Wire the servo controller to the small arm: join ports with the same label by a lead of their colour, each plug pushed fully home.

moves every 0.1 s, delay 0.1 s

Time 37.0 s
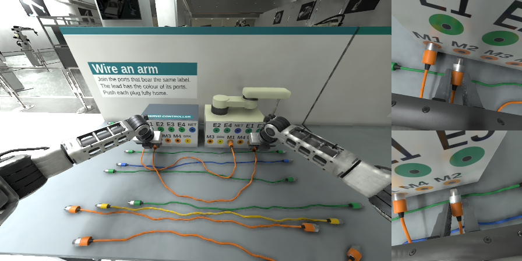C536 R570615369502589546600500497020e600566278 L448615373502588547600500496019e402562291 E503536

hold
hold
R500500503499500500500 L500499503
R500499506 L500499506
R500499506 L500499506500501500500
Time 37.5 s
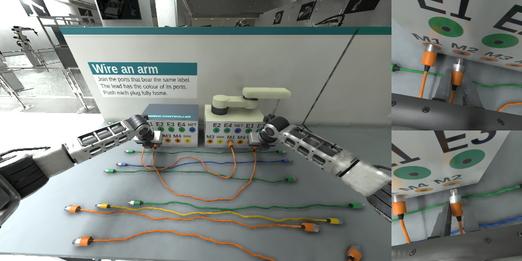C536 R570615370502589546600500496020e599566279 L448615374502588547600500496019e403562292 E503536

R500500505 L501500505
R500500506 L500500505
R500500506 L500500506
R500499508 L500500508
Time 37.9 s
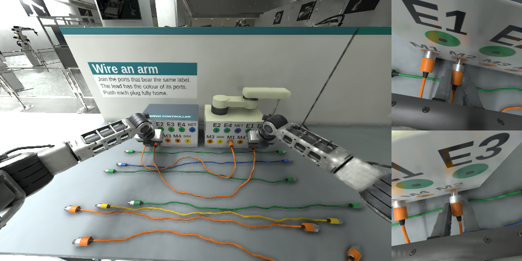C536 R570615372502589545600500496020e597565281 L448615377502588547600500495019e404562293 E503536

R501499510 L501500510
R501498511 L501499511
R501498511 L501499511
R501498510 L500499509
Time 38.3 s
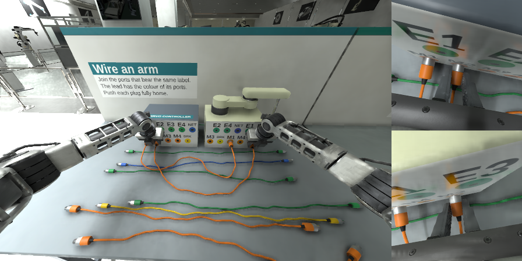C536 R570615375501590544600500497020e594565284 L448615380502589546600500495019e407561295 E503536

hold
hold
R501499506 L501500505
R500500502 L500501502
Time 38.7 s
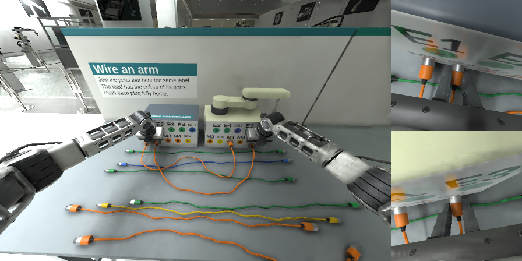C536 R570615376501590543600500497020e593565285 L448615380502589545600500495019e408561296 E503536

R500499501502500500500 L500500501502500500500
R500499500500500500513 L500500500500500500513
hold
hold
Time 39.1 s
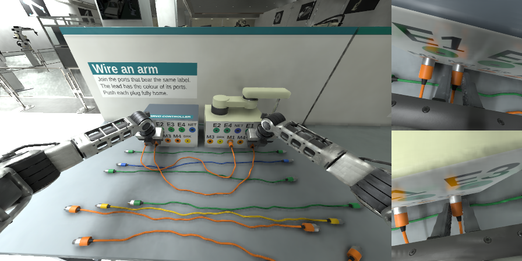C536 R570615375501590544600500497025e594565283 L448615379502589546600500495028e407561295 E503536

hold
hold
hold
R500493493 L500493493
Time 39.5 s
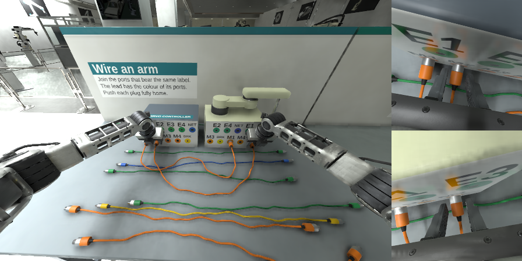C536 R570614375501590544600500497033e594565283 L448615379502589546600500495032e407561295 E503536

R500485484500501500500 L499485484
R502478475500505500500 L497478476500496500500
R504476469500509500500 L496477472500491500500
R508480468500514500500e521493483 L494481472500486500500
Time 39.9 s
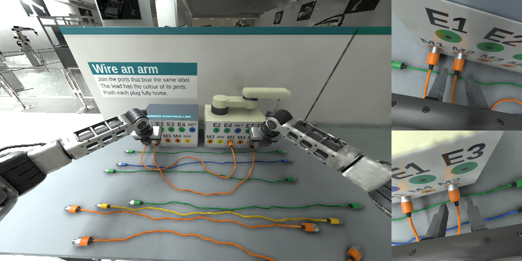C536 R570607367504590544600500492033e599564279 L447608372500589546600500500032e402560292 E503536

R511486468500518500494 L492487472500483500495
R515492469499519500500 L489492472499482500500e490496493
R517498469499519500500 L487496472499481500500e490496493
R519501469500519500500 L486500473500481500500
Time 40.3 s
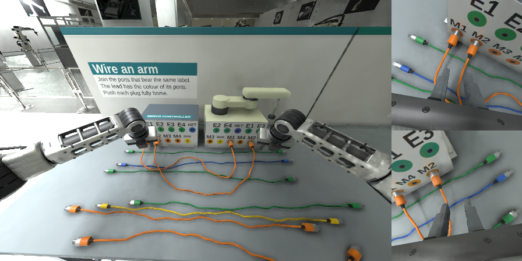C536 R576602353515590542594500466027e607562272 L443602359488589545597500525027e396558288 E503536

R520503469500519500500 L486503473500482500500
R520503470500519500500 L485503472500482500500
R520504470500519500500 L485503472499481500500
R520504470500519500500 L486504472499481500500
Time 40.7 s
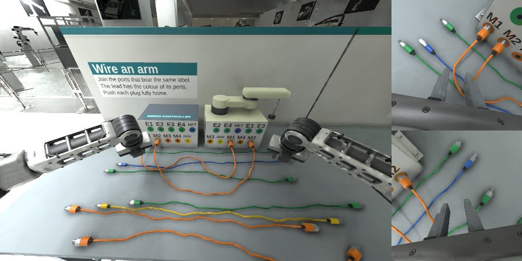C536 R584603339526589536581500441027e613562264 L437603347477589540586500551027e392559284 E503536

R520503470500519500500 L486504473500481500500
R519503469500518499500 L486504472500482500500
R519503469499518499500 L485504472500482500500
R520503469499519500500 L485505472500482500500
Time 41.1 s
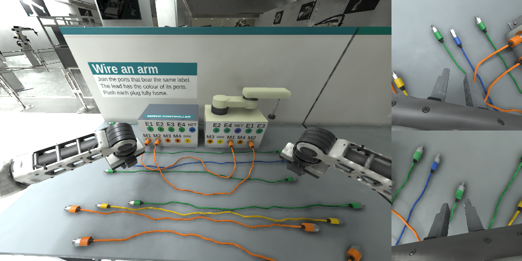C536 R593605326536589528561500421027e618560256 L431605335467589532569500573027e389560280 E503536

R519504469500519500500 L486505472499481500500
R519506469500519500500 L487506472499481500500
R519507469500519500500e509487482 L487508473500482500500e493500490
R518509469500519500500 L486509473500482500500
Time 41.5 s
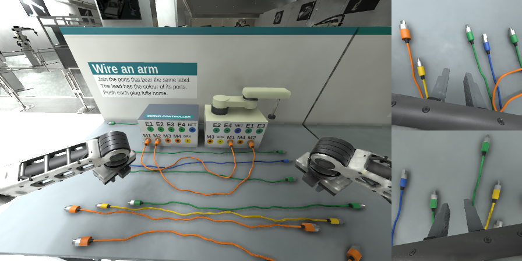C536 R601607312542589516536500407027e622557247 L424607323459589521546500589027e385562275 E503536

R517511470500519500500 L487510473500481500500
R517512471500519499500 L488511473500481500500
R517512472500518499500 L488511474499482500500
R513511477500515500500 L490510479499486500500
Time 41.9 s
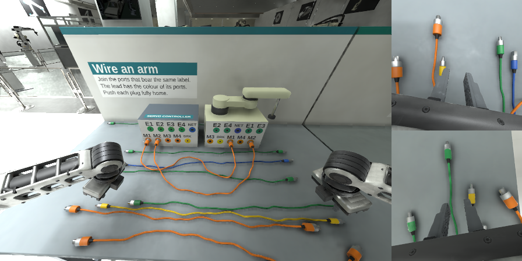C536 R609611299546589504508500400027e625552240 L419612311455589509519500598027e382562269 E503536

R509508484500511500500 L493507485500490500500
R505504492 L497504492500495500500
R502501497 L499501498500498500500
hold
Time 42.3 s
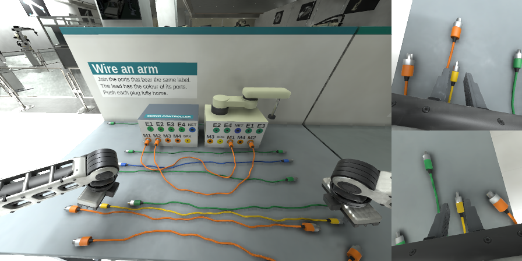C536 R612614293546589498495501400027e626549236 L416614305454589503507500600027e380562266 E503536

hold
R500506500 L500506500500500500496
R500512500500501500500 L500512500
R500517500 L500517501
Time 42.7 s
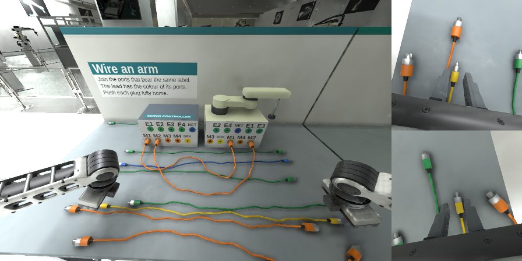C536 R612616293546589498495500400027e626549236 L416616305454589503506500600023e380563265 E503536

R500518500 L500518501
R500516499 L500515500
R499511499 L500511500
R500506499 L500507500
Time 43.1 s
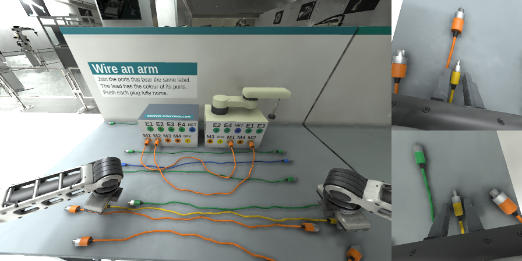C536 R612623293546589498494500400027e625552237 L416623306454589503506500600023e381565265 E503536

R500503500 L500504500
R500502500
hold
hold
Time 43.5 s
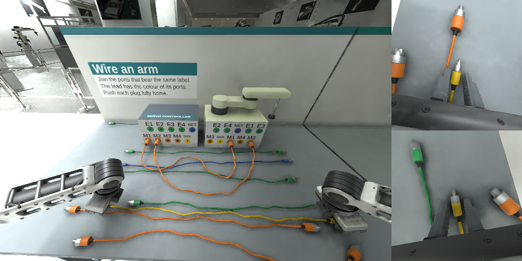C536 R612624293546589498494501400027e625553237 L416624306454589503506500600023e381566265 E503536

R500499501500500500473 L500502500500500500477
hold
hold
hold
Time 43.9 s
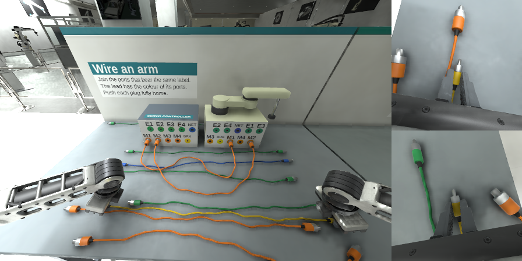C536 R612624293546589498494501400014e625553237 L416624306454589502506501600013e381566265 E503536

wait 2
R500491505 L500493505
R499481511500499500500 L500483511501501499500
R498472521500492500500 L502474518500507500500e500489510
R495468530500485500500 L505470524500514500500
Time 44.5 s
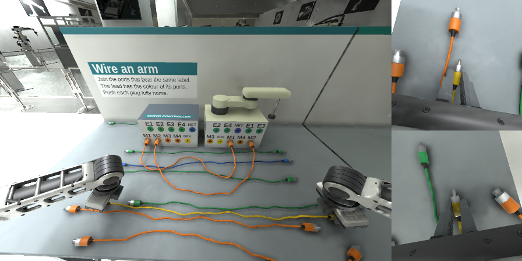C536 R612620295546589498495501400014e625553238 L416620308454589503507500600013e382565266 E503536

R491472538500482500500 L509473531500518500500
R487479542500482500500 L512478535500518500500
R484482544500481500500 L514482537501518501500
R482484544500481500500e488509529 L516484537501519501500
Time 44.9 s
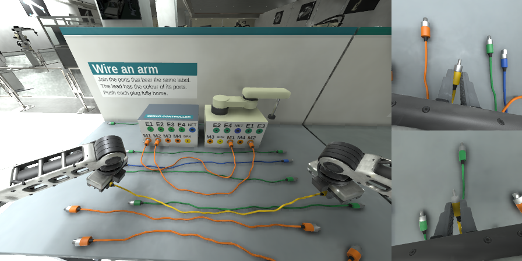C536 R608608310545589509519500402014e623556245 L420609320456589514530500595013e384562273 E503536

R476487541501481500500e486508530 L520486536500519500500
R470490538501481499500e485508529 L524488534500518500500
R464493533501481499500 L529492529501518500500
R460495529500481500500 L534495525501518500500
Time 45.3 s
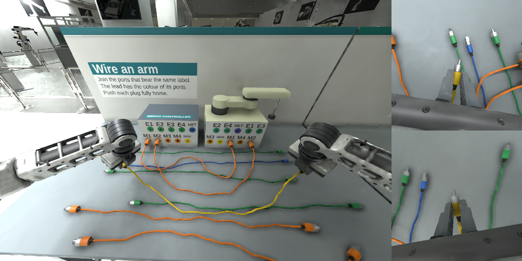C536 R598603328541589522546500411014e617560258 L428603336461589525555500583013e390561281 E503536

R457498525500481501500 L537497521501518500500
R456500522501481500500 L539499519500519500500
R454502519501481500500 L540502516500519500500e520499516
R453503517500481500500 L541503514501518500500
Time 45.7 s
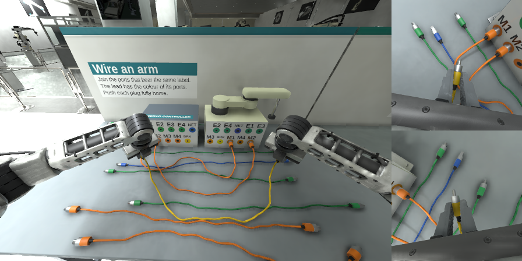C536 R580601340533589533570500428014e609564269 L444601346470588536576500565013e399562289 E503536

R453505515500482500500 L541504511501518500500
R452505513500482500500e480504518 L542505510500518500500
R451505512500481500500e480502518 L542505510500518499500
R452505513500481501500 L542505510500518500500
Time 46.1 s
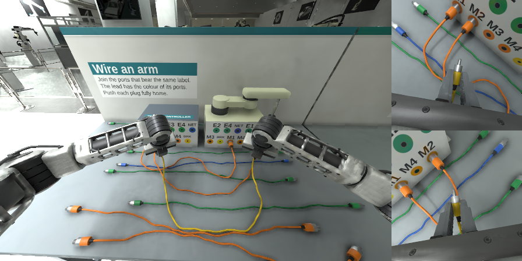C536 R559603347523588541587500451014e600566278 L462603351480588543591500541013e409562295 E503536

R453506515500481501500 L540507513501518500500
R455508518501481500500 L538509517501519500500
R462512525501481500500 L531513523500519500500e518498507
R471516532500482500500 L523515528500517500500
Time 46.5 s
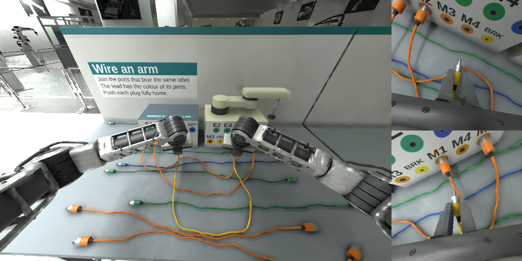C536 R538606354510588546597500478014e589567285 L480606357493588547599501515013e419563300 E503536

R484517532500488500500 L514515529500511499500
R494515529501494501500 L507514526500506499500
R500510522 L502511520
R502507514 L499507514
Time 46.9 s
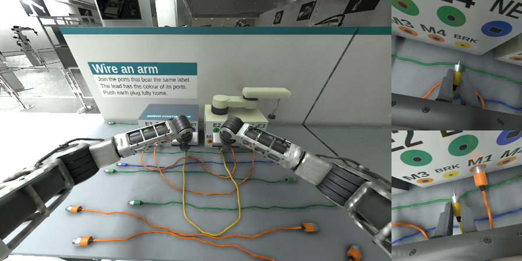C536 R530613367502588547600500497014e580568290 L488613369502588548600500496013e427563302 E503536

R502504507 L499503507
R501501502
hold
hold
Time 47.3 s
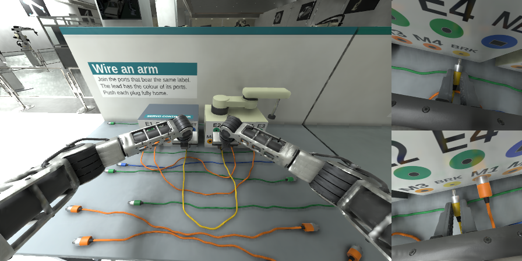C536 R530615371501588547600501497014e577568291 L487615372502588548600500496013e429563302 E503536

R500500502499500500500 L500500503
R500499505 L501500505500501500500
R500499506 L501499506
R500500505500499500500 L500499505
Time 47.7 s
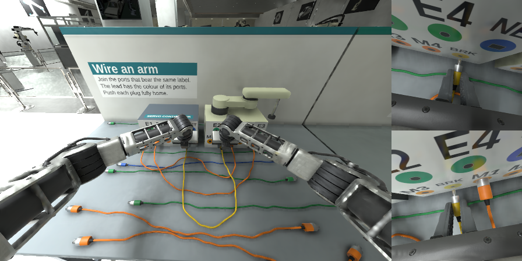C536 R530615372501588547600501497014e576567291 L488615374502588548600500495013e430563302 E503536

R500500505 L500500505
R500499506 L500500506
R500500508 L500500508
R500499511 L501500511
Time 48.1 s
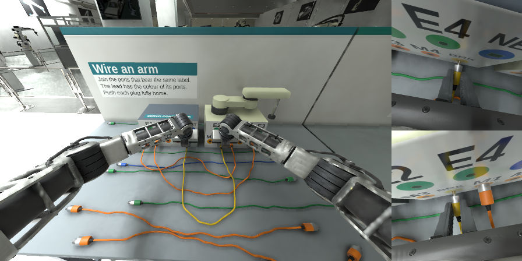C536 R530615375501589546600500498014e575567292 L488614376502588547600500495013e431562303 E503536

R500499511 L501499511
R500498511 L501499511
R500498508 L501499509
R500498508502500500500
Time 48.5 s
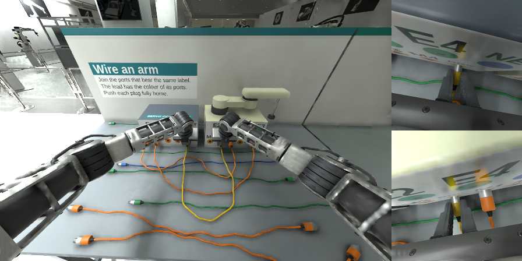C536 R531615378501589545600500497014e572566295 L488614379502589546600500496013e435562305 E503536

hold
hold
R500499505 L501500505503500500500
R500500502 L501501502
R500499501502499500500 L501500501
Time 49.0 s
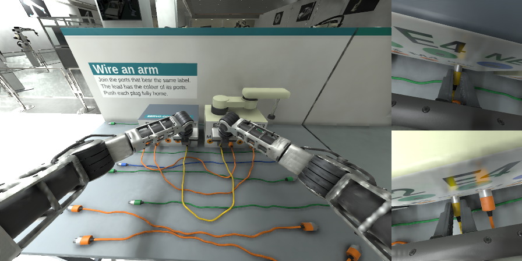C536 R531615377501589545600500497014e572566294 L488614379501589546600501496013e435562304 E503536

R500499501500499500513 L500500500500501500514
hold
hold
R500501499
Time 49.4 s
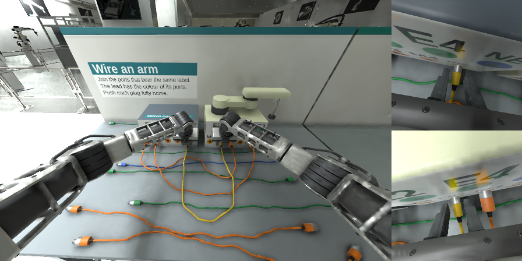C536 R530614377501589545600500498027e572566293 L488614378501588547600501495027e434562303 E503536

hold
hold
hold
R500494493e508496499 L500493493
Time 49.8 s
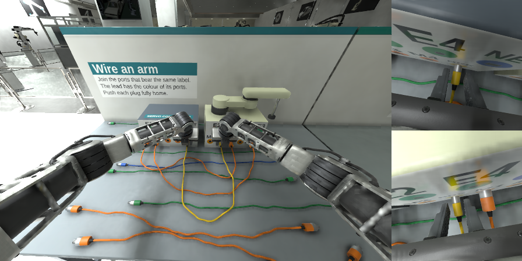C536 R530615377501589546600500498027e573566293 L488614378501588547600501495027e434562303 E503536

R500486486 L499485484500499500500
R502477476500502500500 L496477475500496500500e480493499
R504474468499505501500 L493474468500492500500e479492499
R512477463499509501500 L487478464500487500500
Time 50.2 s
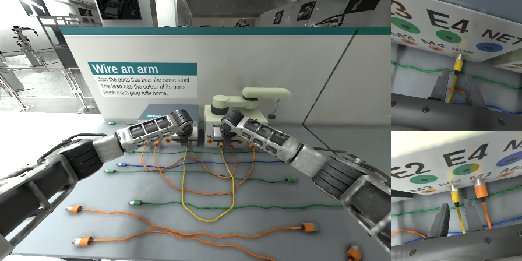C536 R531607369502589546600500496027e578565292 L487607370500588547600501499027e429560303 E503536

R519484460499511501506 L482485463499483500505
R526493461498512500500 L476494464499481500500
R531499462498513500500 L472499465499481500500
R532502463498513501500 L470502466500482500500
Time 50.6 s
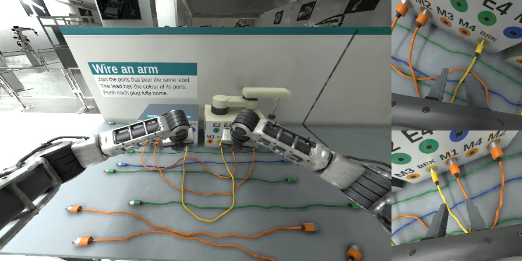C536 R540602352508590544598501480033e590565286 L478601354488588545597501524032e420560301 E503536

R533503463499513501500 L471504466500482500500
R533504463498513500500e528498474 L471504466499481500500e481506489
R533503464498513500500 L470503466499481500500e481504488
R532503464498512501500 L470504466499481500500e479498489
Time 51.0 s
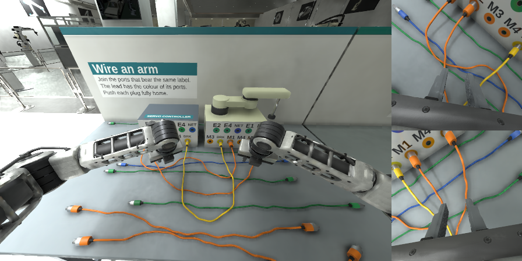C536 R554603336515590540592502461033e602566275 L465602339477588541587500549032e411564296 E503536

R532503463499512501500 L471503466500481500500e478490491
R533503463499513500500 L471503466500482500500e478485492
R532503463498513500500 L471503466499482500500e478485491
R532503464498512501500 L471503465499481500500e479485490
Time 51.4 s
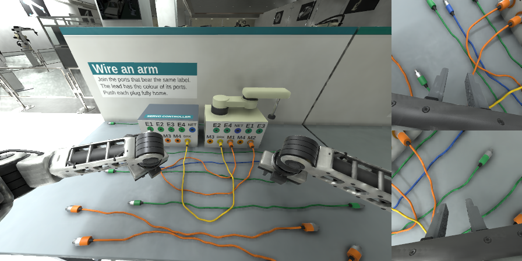C536 R568604320521591535583502445033e614563261 L452604325467588533571500571032e401560291 E503536

R532503464499512501500 L471503465499481500500e479484488
R532503463499513500500 L471503465499482500500e480483487
R532503463499513500500 L472503466500482500500e480483486
R532503464498512501500 L472504466500482500500
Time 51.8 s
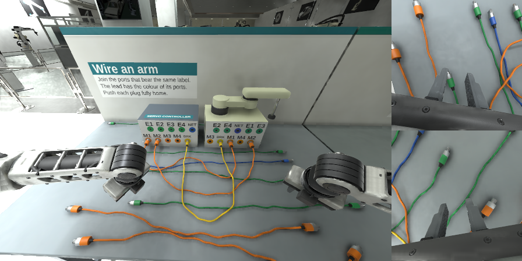C536 R582605303526592529571502430033e623554245 L439605309460589523549500587032e392553286 E503536

R531504463498512501500 L472505465499481500500
R531507463499512500500 L472508465499481500500
R531509464499513500500 L473510467500482500500
R530513465499513501500 L474513467500482500500
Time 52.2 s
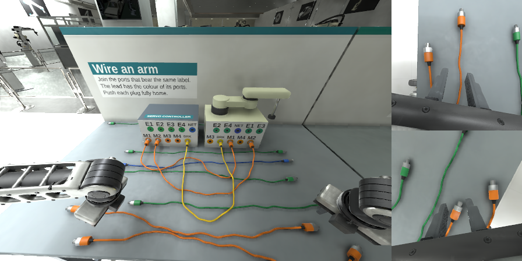C536 R595608287530593523557501418033e628537228 L427608294455589510522500598032e382551276 E503536

R529515467499512501500 L475515469500483500500
R523514473499509500500 L481514475499486500500
R516511480499507500500 L486510482499490500500
R509506490 L493505491500495500500
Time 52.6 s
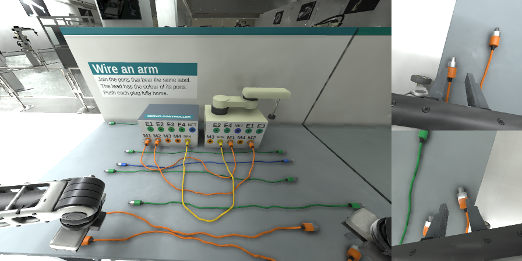C536 R606614274533593517544501410033e626522220 L418614282454589499499500600032e375550264 E503536

hold
R500500500
hold
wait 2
R500505500500499500500 L500505500
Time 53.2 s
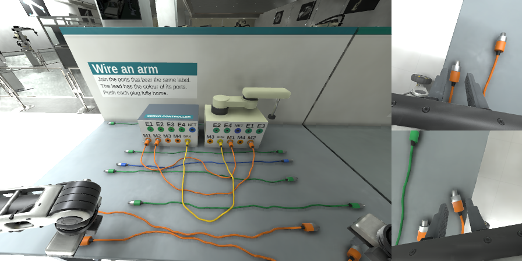C536 R608615273533593515542500409033e625520219 L416614281454589498497500600032e374549261 E503536

R500511501500497500500 L500511500
R500515501500496500500 L500515500500499500500
R500516501500496500500 L500516500
R500514500 L500514500
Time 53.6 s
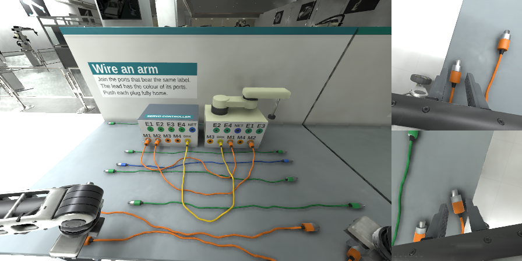C536 R608619273532593517545500411033e626522220 L416619281454589498496500600032e375551262 E503536

R500510500 L500510500
R500506500 L500506500e501499503
R500503500 L500504500
hold
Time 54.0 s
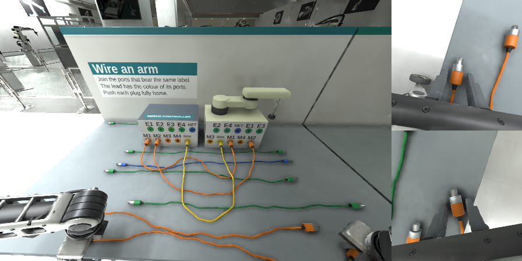C536 R608623273532593517547501412033e627526222 L416623281454589498496500600032e375552263 E503536

hold
R500500500500500500467 L500500500500500500468
hold
hold
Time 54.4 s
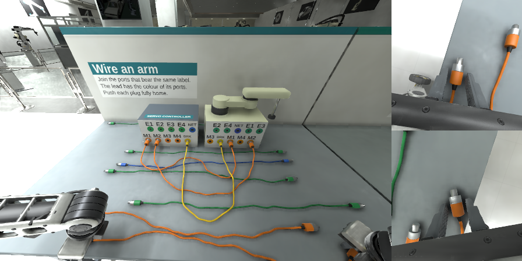C536 R608624273532593517547500412024e627526222 L416624281454589498496500600020e376552263 E503536

hold
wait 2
R500493505 L500491505
R500485511 L500481513500502500500
R500476521500495500500 L501474523500508500500
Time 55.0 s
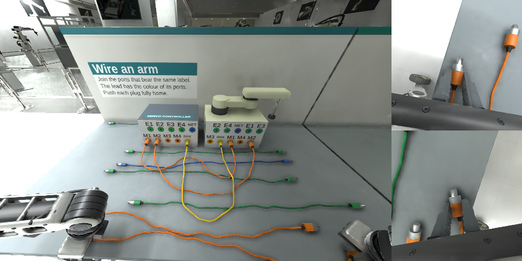C536 R608622274532593517547500412020e627526222 L416622282454589498496500600019e375552263 E503536

R499471530500491500500 L504472530500515500500
R497475537500489500500 L506476537500519500500
R495482542500488500500 L508482541500520501500
R493486545500487500500 L509486543500519501500
